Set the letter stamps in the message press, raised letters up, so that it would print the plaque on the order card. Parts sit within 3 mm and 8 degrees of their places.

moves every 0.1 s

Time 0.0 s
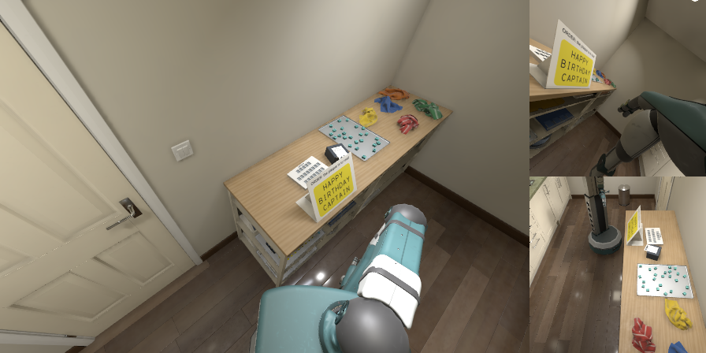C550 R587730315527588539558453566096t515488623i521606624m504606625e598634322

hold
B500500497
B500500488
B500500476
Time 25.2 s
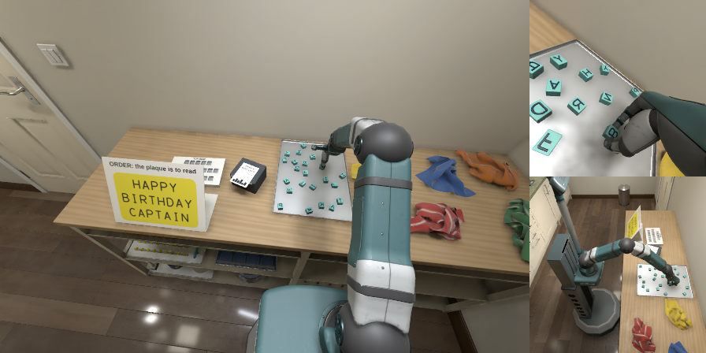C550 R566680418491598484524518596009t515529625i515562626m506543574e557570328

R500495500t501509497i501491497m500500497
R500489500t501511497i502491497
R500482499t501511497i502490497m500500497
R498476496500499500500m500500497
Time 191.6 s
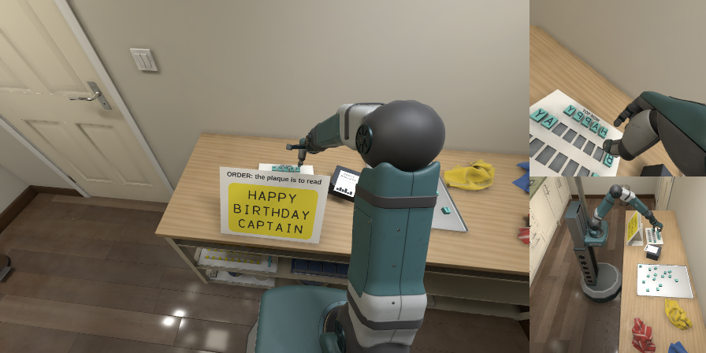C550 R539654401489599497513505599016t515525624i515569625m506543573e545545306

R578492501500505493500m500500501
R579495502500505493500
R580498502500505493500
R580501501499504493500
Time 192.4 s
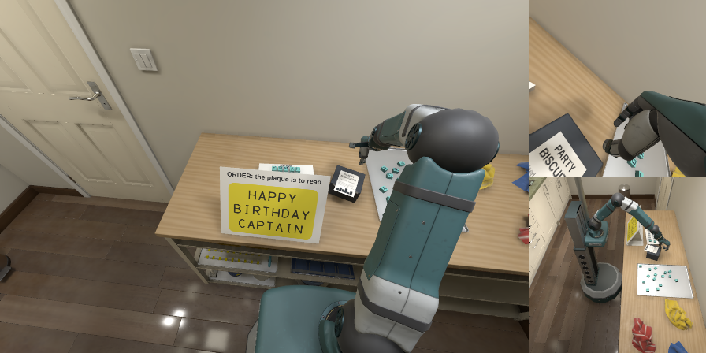C550 R602654403507600495526503597016t515525624i515569625m506543574e567551309

R578515501498502493500
R575517501498501493500
R567518500498501494500
R549521500499501495500
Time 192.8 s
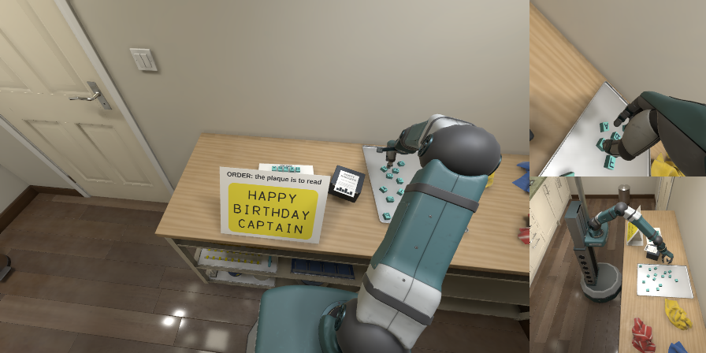C550 R631661403516598491529504596016t515525624i515569625m506543574e580562314

R529523500
R513526500500500498500
R505526499
R502521499
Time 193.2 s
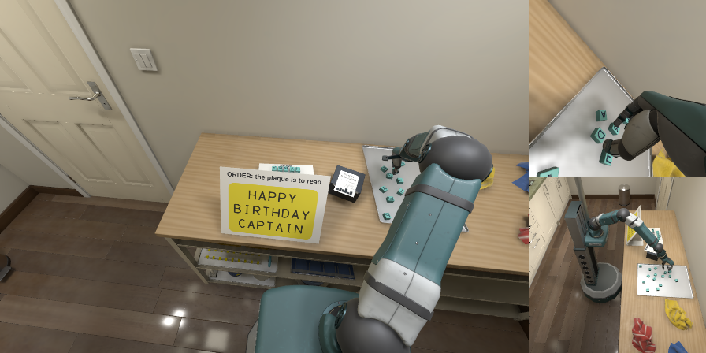C550 R639671403518598490529504596016t515525624i515569625m506543574e585569317

R500512500
R500504500
hold
hold
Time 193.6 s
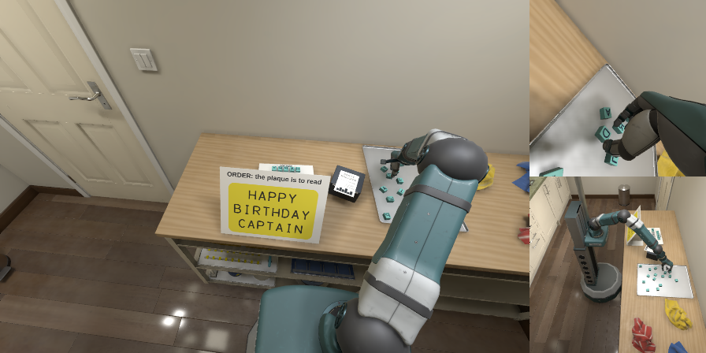C550 R639674403518598491529504596016t515525624i515569625m506543574e585571318

R500504500
R500507500
R500510500
R500511499t500504500i500496500
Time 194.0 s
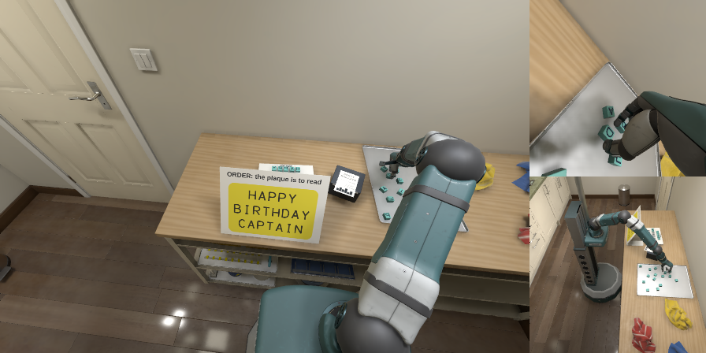C550 R639677403518598491529504596016t515525624i515569625m506543574e586572319

R500510499
R500507500i500496500
R501503501t500503500i500496500
R501501502t500503500i500496500
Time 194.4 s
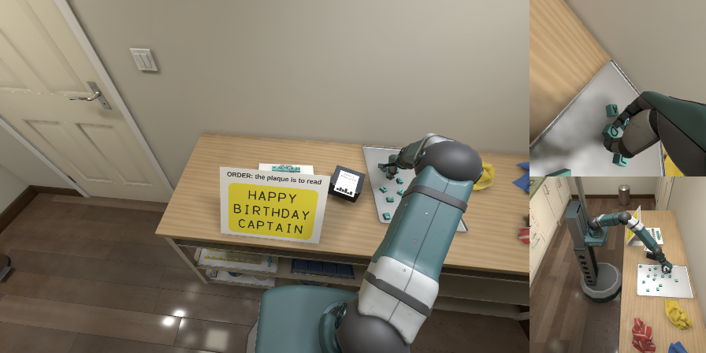C550 R640679403519598491529504596009t515529624i515565625m506543574e586574320

Ri500495500
R500499501t500503500
R500495500t500502499i500497499
R500490500t500506499i501494498m500500498
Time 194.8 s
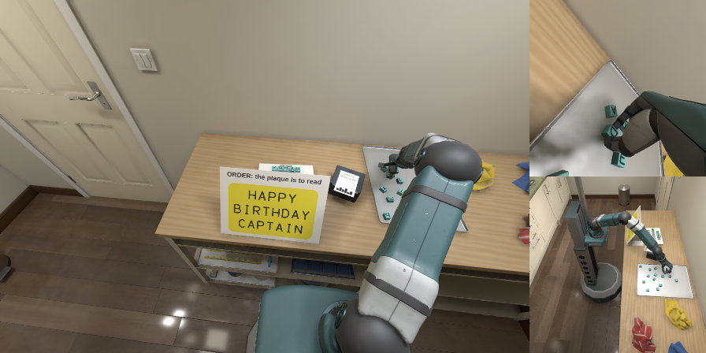C550 R640678404519598491529504596007t515530624i515562625m506543574e586574320

R499482499t501509497i502491496m500500497
R498478497500503502500i502491497m500500497
R494482487500510508500t501510497m500500497
R490492474499520515500i501491498m500500497
